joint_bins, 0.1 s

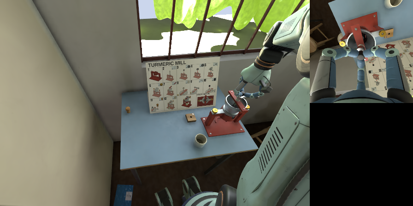R joints 48 9 102 9 63 -85, 297 -321 243, 0 1 -100, 84 54 0, 13, tips 0 -16 132, 12 6 132, -13 6 132. Torso joints 192. Base. Camera 49 183 676, 60 -23 -77, -35 -94 0

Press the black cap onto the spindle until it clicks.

128 128 129 128 127 128 0 128 128 128 128 128 128 128 128 128 128 128 128 128
